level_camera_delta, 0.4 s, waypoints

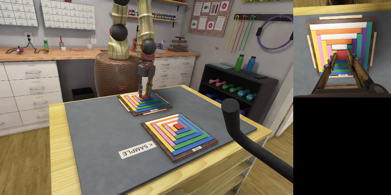R 21 393 854, 0 100 0, 87 0 50, 36. Base. Camera 1322, 4 44 90, 100 -9 0

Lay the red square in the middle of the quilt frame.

R500499500500500500538 B500500500
